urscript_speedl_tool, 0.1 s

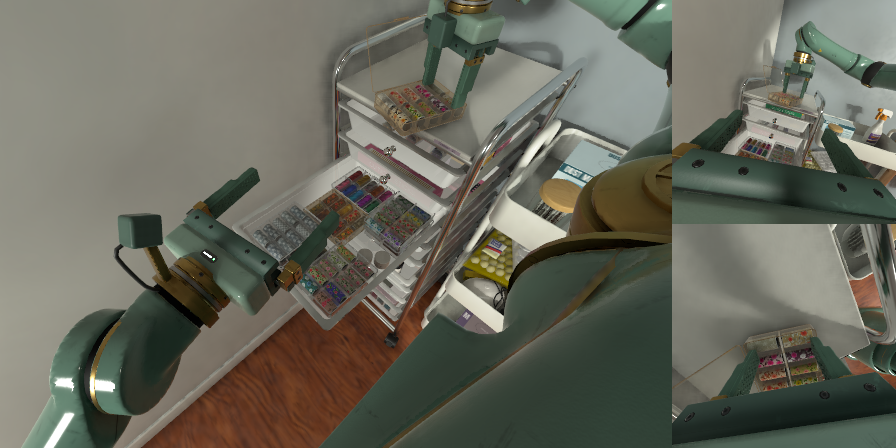R 184 282 503, 1 100 0, 43 0 -90, 72. L -56 268 235, 57 -2 82, 82 0 -57, 110. Camera 1231, 0 80 60, 100 0 0

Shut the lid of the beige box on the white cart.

speedl(in_tool([-0.076, -0.012, -0.005, -0.03, -0.01, -0.67]), a=5) # right
rq_move(88) # right
speedl(in_tool([0.000, 0.000, 0.000, 0.00, 0.00, 0.00]), a=5) # left
rq_move(0) # left
